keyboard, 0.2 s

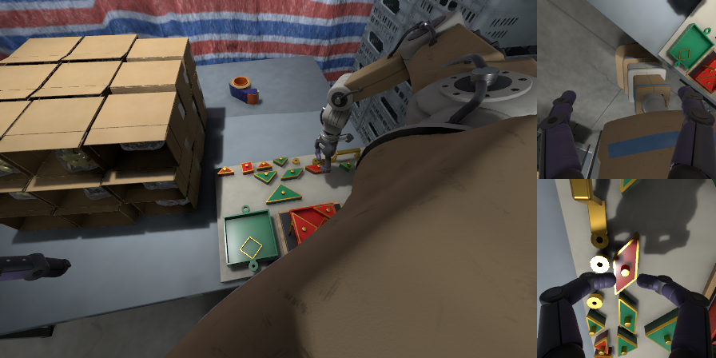R 195 646 500, -1 100 1, 16 1 -99, 23, tips 0 -20 129, 0 19 130. L -264 227 -9, 0 100 0, 67 0 74, 126, tips 0 75 146, 0 -74 147. Base. Head -48 56. Camera 707, 0 83 56, 100 0 0

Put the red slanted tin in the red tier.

R> f1
